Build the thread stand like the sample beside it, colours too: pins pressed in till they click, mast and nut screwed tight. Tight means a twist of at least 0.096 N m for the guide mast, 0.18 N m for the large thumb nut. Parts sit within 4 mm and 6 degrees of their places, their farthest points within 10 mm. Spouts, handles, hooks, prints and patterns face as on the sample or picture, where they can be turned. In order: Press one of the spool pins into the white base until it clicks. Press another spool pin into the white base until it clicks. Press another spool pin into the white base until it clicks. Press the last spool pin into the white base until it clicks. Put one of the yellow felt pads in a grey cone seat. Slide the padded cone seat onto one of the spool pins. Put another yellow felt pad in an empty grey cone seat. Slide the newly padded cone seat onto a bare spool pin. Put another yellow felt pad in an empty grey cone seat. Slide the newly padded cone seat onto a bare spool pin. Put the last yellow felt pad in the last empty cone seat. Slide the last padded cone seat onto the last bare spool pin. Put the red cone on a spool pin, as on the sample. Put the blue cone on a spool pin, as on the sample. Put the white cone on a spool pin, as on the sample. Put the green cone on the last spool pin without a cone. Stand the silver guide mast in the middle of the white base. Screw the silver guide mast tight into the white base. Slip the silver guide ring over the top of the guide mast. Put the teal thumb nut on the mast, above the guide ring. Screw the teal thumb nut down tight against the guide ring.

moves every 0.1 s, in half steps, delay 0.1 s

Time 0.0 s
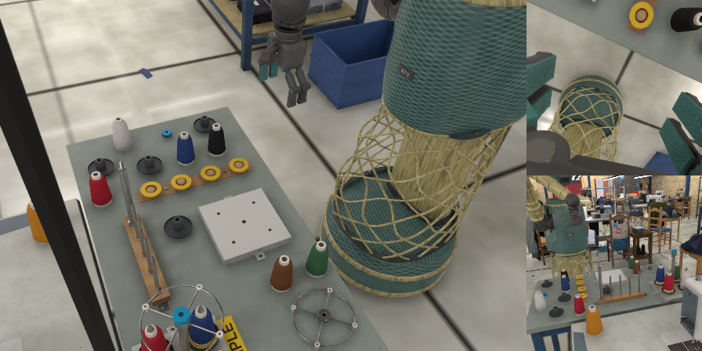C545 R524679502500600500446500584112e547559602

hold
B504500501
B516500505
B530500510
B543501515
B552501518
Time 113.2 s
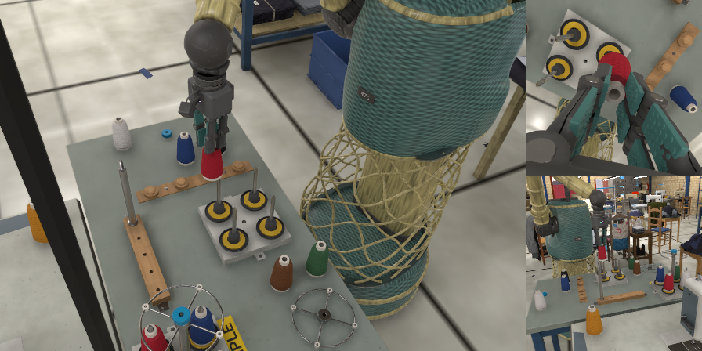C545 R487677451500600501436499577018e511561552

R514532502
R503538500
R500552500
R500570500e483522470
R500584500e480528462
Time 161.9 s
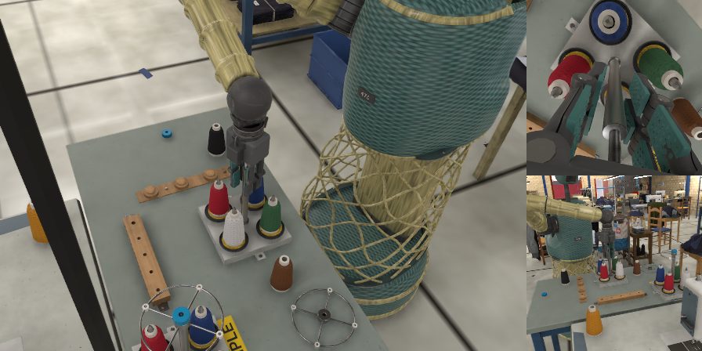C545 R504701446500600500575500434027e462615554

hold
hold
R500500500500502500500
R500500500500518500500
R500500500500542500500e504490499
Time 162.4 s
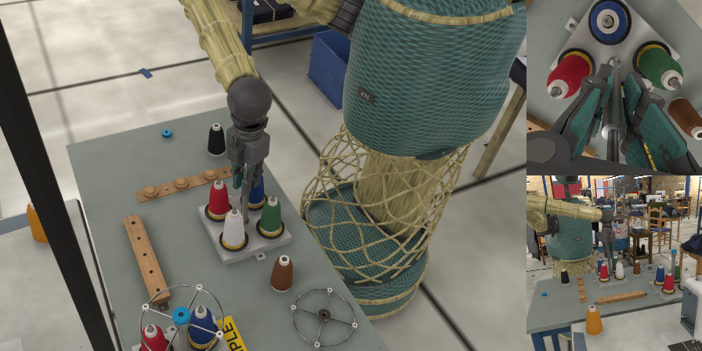C545 R504701446500600500572500430014e462614554

R500500500500570500500
R500500500501592502500e518466497
R498500501501604502500
R498498501501606502500e526458496
R498498501501606502500
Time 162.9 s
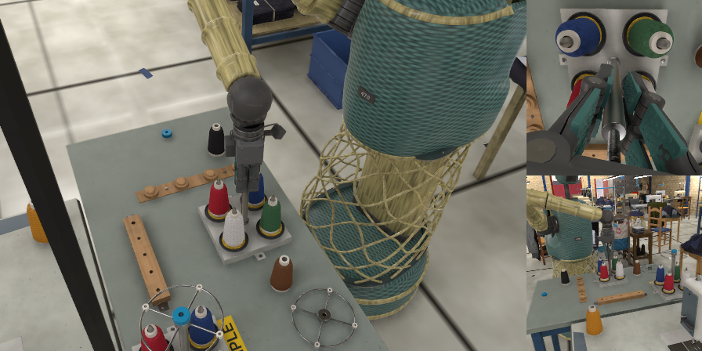C545 R504701445500600500496500400014e467606553

R500498503501606502500e531454492
R501498502502608499500
R501498502502608499500e537450490
R501498502501606502500
R501498502501606502500e547448486
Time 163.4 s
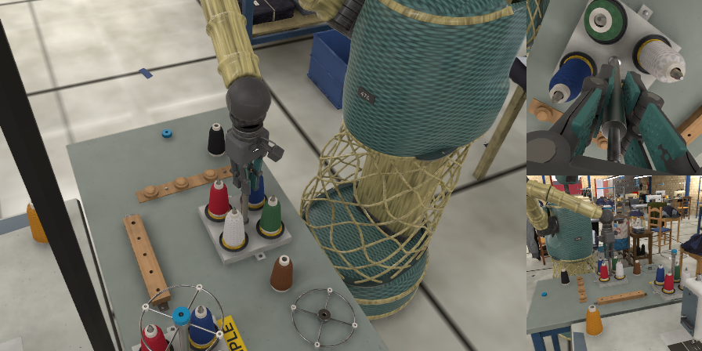C545 R504701445500600500414500449012e476593551

R501498502501608502500
R501498502500608500500e552450483
R501498502501606502500
R501498502503606500500e562450477
R503498500503606500500
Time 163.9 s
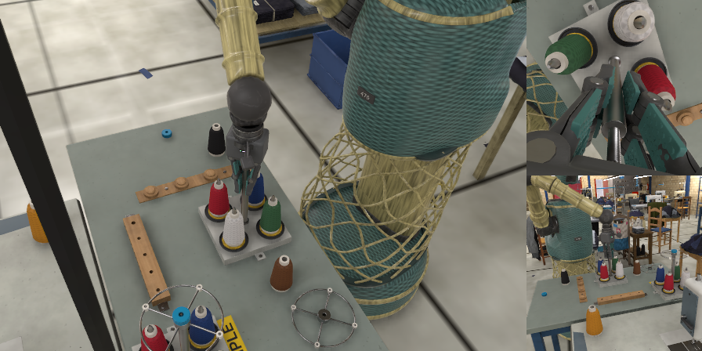C545 R504702446500600500411500545012e491579546

R503498500500606500500e572452473
R503496500501608502500
R501496502501608502500e578456468
R503496500501606502500
R503496500500606500500
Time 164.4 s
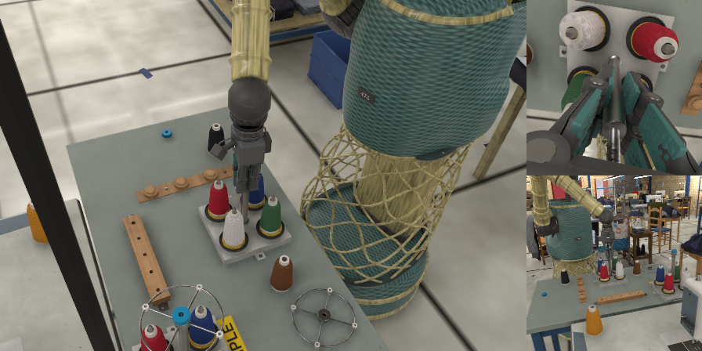C545 R504702446500600500490500600012e510568538

R503496500500606500500e586470465
R502496499501606502500
R503496500501606502500e588480461
R503496500500606500500
R502496499500592500500
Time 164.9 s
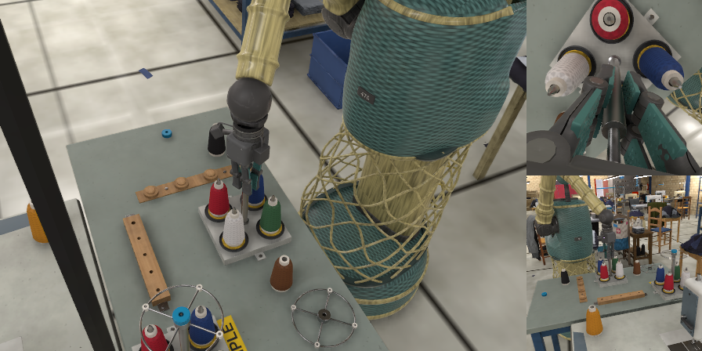C545 R504702446500600500579500562012e533562528

R502496499501572502500
R502496499501544502500
hold
R502496499500502500500
hold
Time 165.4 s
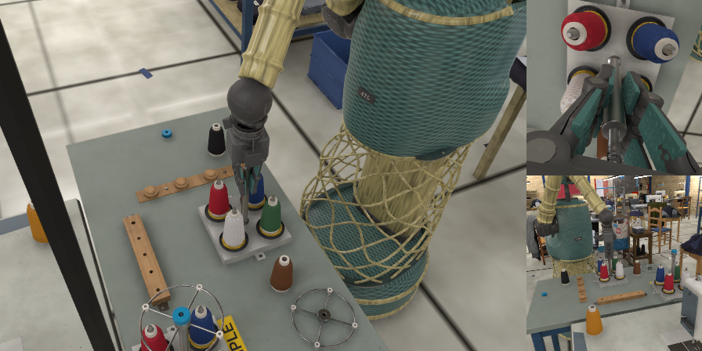C545 R504702446500600500595500530012e542561523

R503496500500500500515
hold
hold
R500500500
R500500500500498500500
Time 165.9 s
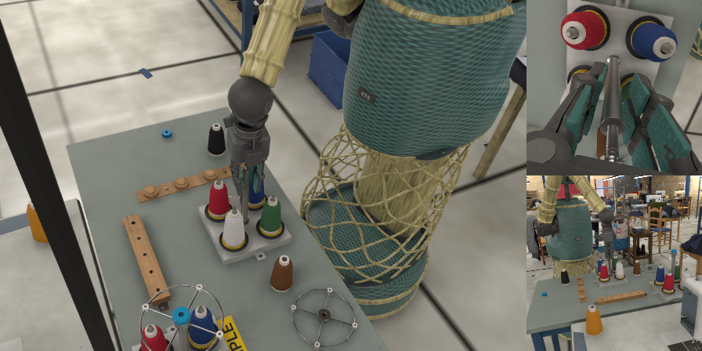C545 R504701446500600500595500530027e542561524

R500500500500482500500e480500510
R500500500500458500500
R498502501500430500500
R500502500500408500500e424508535
R500498500500398500500
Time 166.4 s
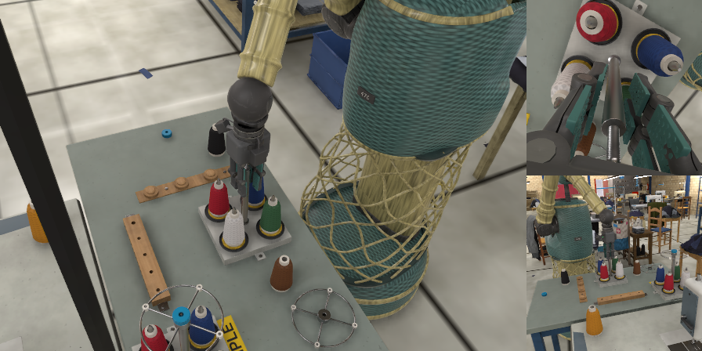C545 R504702446500600500570500571027e531562529

R498498501500394500500e412520542
R500500500500394500500
R501502502500394500500e415530536
R500500500500394500500
R500500500500394500500e417538532
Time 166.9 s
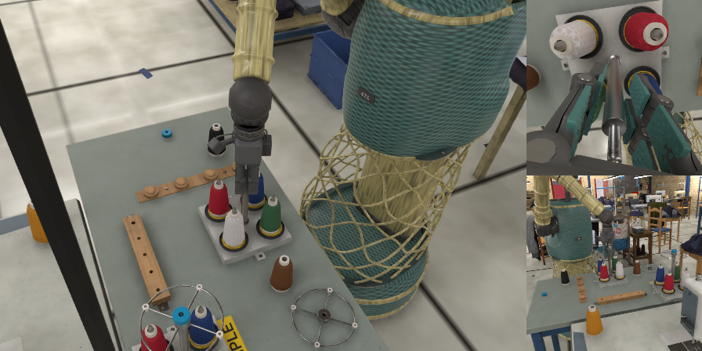C545 R504701446499600500477500597027e508569539

R500500500500394500500
R500502500500394500500e424548528
R501500502500394500500
R501500502502394499500e433552524
R500500500502394499500
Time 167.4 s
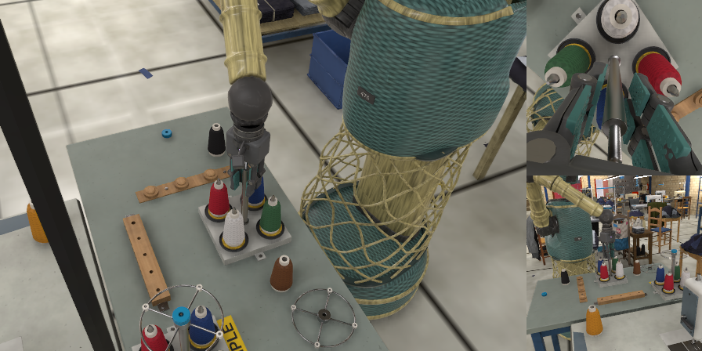C545 R504701446500600500406500533027e488581547

R500502500500394500500e441554518
R500500500500394500500
R501500502500394500500e452552515
R502500499500394500500
R502502499500394500500e458550510
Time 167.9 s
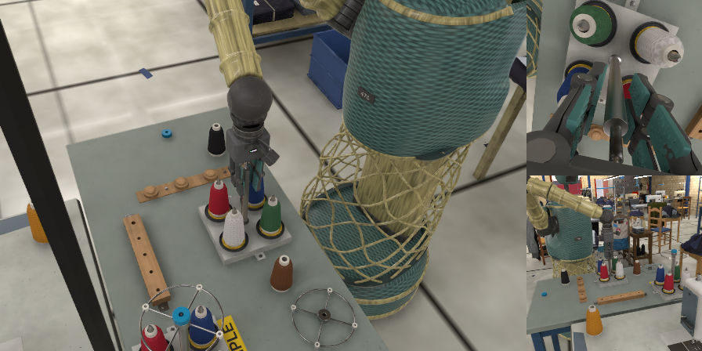C545 R504701446499600500421500439027e475595551

R500500500500394500500
R501502502500394500500e465548510
R501502502500394500500
R500502500502394499500e472546505
R502500499502394499500
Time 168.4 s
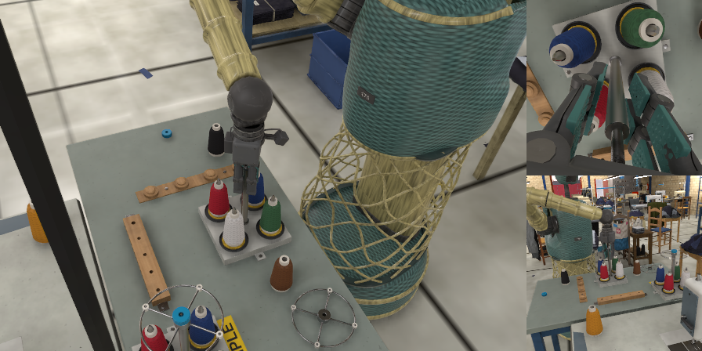C545 R504701446499600500509500400027e466607553

R502500499499394498500e475544506
R500500500499408498500
R500500500500428500500e485528503
R500500500500456500500
R503500500500482500500
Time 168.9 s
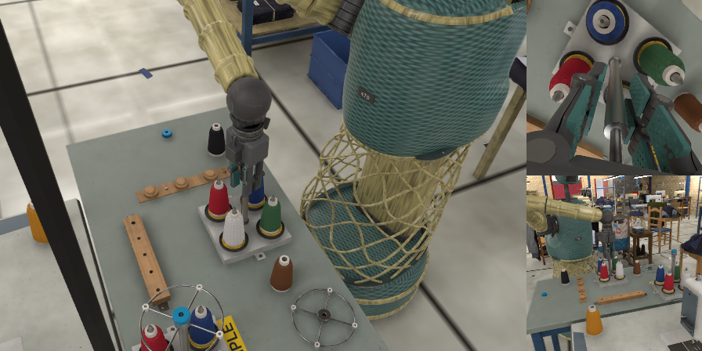C545 R504701446500600500574500433027e461616554

hold
R500500500500500500473
hold
R500500500
hold
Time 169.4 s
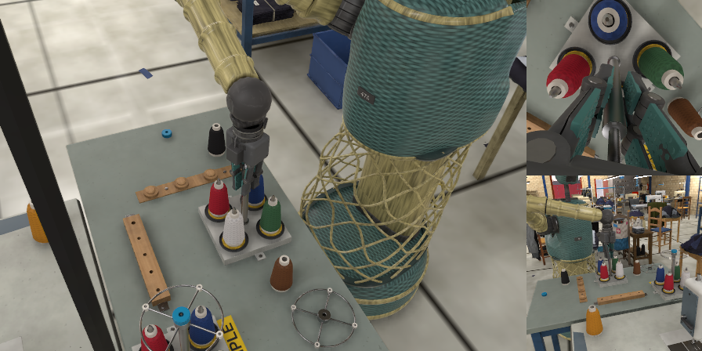C545 R504701445500600500575500434013e461616554

hold
R502498503500518500500
R502498503500542500500
R501498502501570502500e512476496
R501498502503594500500
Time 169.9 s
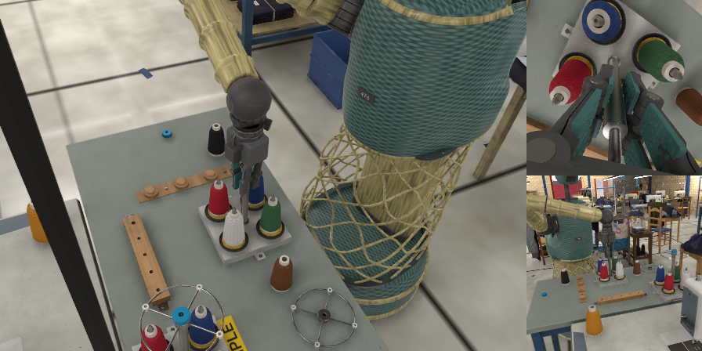C545 R504702445500600499553500415012e463613554

R501498502502604499500e524460495
R501498502501608502500e525458494
R501498502501608502500
R501498502501608502500e531452492
R501498502500610500500
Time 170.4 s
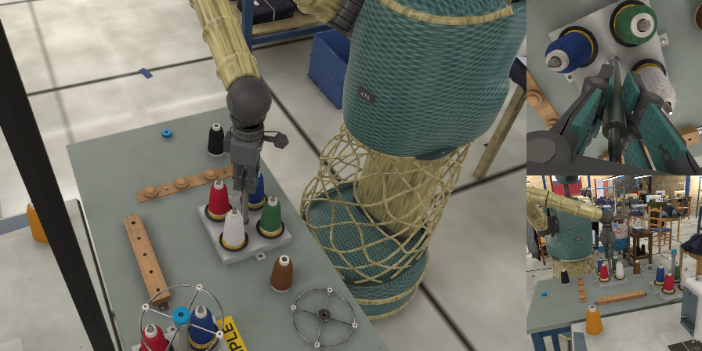C545 R504702445500600500458500409012e469602552

R501498502502608499500e537450490
R501498502503608500500e541450488
R501498502503608500500
R501498502501608502500e548448485
R501498502501608502500
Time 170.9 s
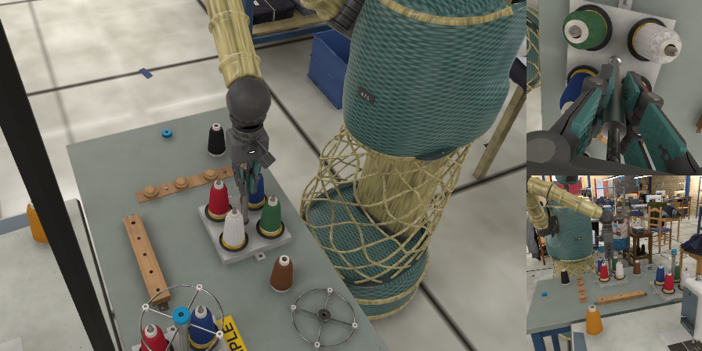C545 R504702445500600500401500486012e480589549

R501498502501608502500e558446481
R501498502501608502500
R501498502501608502500e566448475
R501496502500608500500
R501496502500608500500
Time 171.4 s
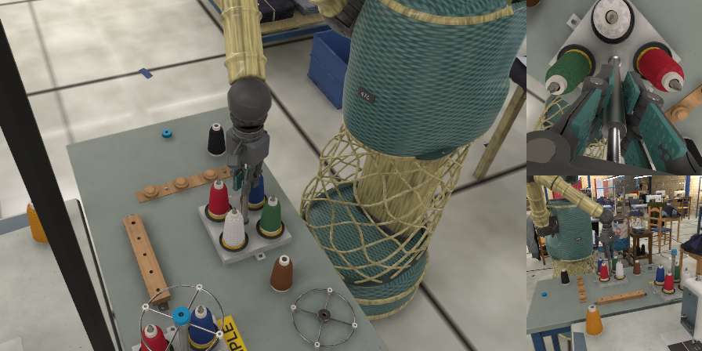C545 R504702446500600499435500576012e496575544

R503496500501608502500e580456467
R503496500503608500500
R503496500502608499500
R503496500500608500500e587468464
R503496500501608502500
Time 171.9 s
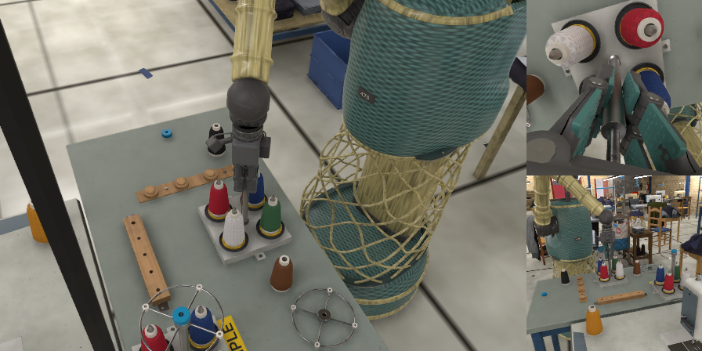C545 R504702446500600500529500596012e517565535

R503496500501608502500e590478460
R502496499500608500500
R502498499500594500500
R502498499500574500500
R502498499500546500500
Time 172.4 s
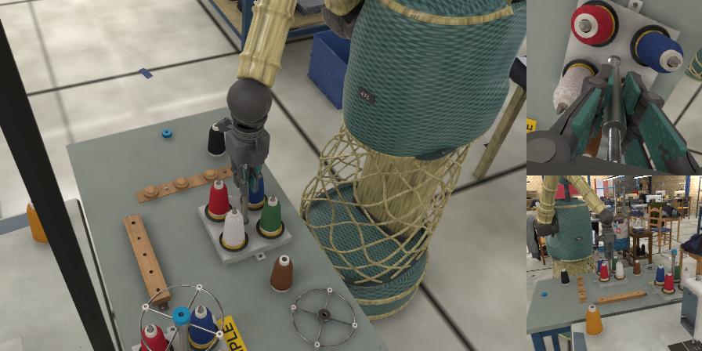C545 R504702446500600500592500538013e538562525

R502498499500520500500
Re500498503
hold
hold
R502498499500518500500
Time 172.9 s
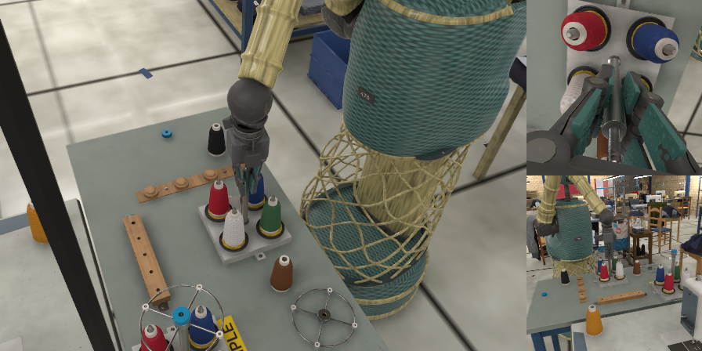C545 R504702446500600500595500530012e540561524

R502498499500532500500
R502498499500526500500
hold
hold
R502498499498502501528
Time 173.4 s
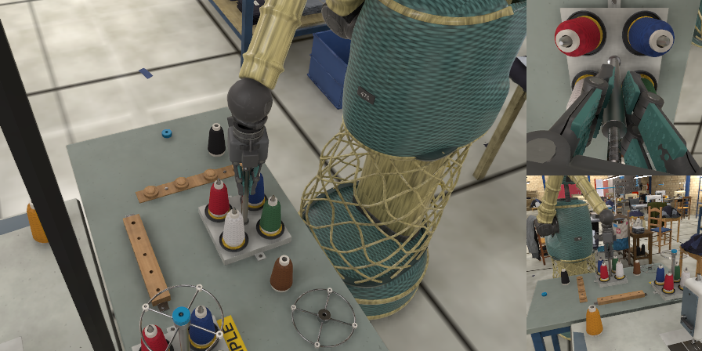C545 R504702446500600501599500515012e544562522

hold
hold
hold
hold
hold
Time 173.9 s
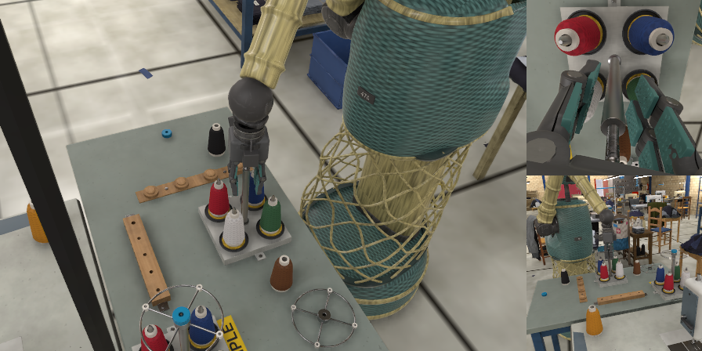C545 R504702445499600500599501514040e545561522

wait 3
R501500502
hold
R500500500
hold
hold
R500484500
R500464500
